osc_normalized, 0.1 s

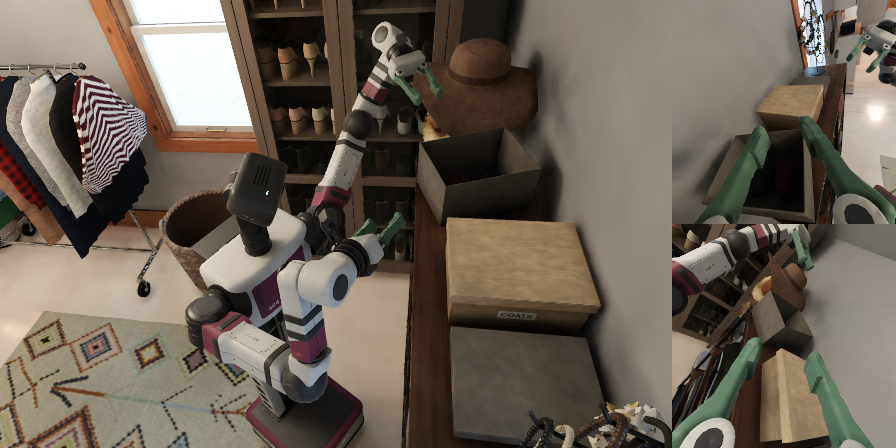R 387 100 1592, -13 96 -24, 82 24 53, 54. L 266 455 1672, 84 -44 -32, -47 -88 -5, 39. Camera 725 -377 2193, -49 50 -71, 77 63 -9

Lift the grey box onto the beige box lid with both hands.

[-0.016, 0.077, 0.007, -0.049, 0.148, 0.034, -0.08, 0.000, 0.000, 0.000, 0.000, 0.000, 0.000, 0.23]
